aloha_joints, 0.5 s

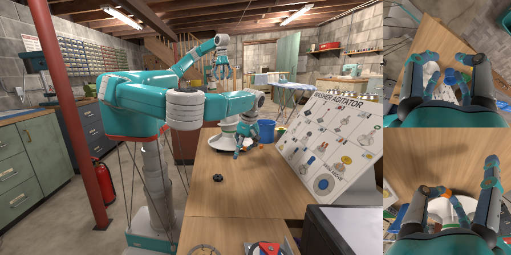R joints 75 43 -70 87 94 -76 -95, 496 -122 69, -7 25 -96, -87 46 18, 14, tips 0 -13 122, 83 0 118, 0 14 122, -76 0 122. L joints 125 88 -96 111 121 -96 -46, 379 334 335, 0 1 -100, 5 100 1, 44, tips 0 29 123, 29 0 123, 0 -29 123, -29 0 123. Torso joints 387. Base. Camera 455 -812 380, -24 92 -30, 97 23 -8
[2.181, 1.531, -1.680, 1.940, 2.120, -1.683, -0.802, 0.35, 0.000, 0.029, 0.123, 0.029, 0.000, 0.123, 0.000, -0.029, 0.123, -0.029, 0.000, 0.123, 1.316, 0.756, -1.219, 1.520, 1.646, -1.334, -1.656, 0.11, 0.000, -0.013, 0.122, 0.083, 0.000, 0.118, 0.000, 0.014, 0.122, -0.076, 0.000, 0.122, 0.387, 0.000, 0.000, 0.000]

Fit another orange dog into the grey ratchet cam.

[2.185, 1.530, -1.678, 1.936, 2.123, -1.689, -0.803, 0.35, 0.000, 0.029, 0.123, 0.029, 0.000, 0.123, 0.000, -0.029, 0.123, -0.030, 0.000, 0.123, 1.494, 0.630, -1.203, 1.331, 1.752, -1.465, -1.835, 0.00, 0.000, 0.001, 0.114, 0.076, 0.000, 0.121, 0.000, -0.005, 0.110, -0.076, 0.000, 0.122, 0.385, 0.000, 0.000, 0.000]
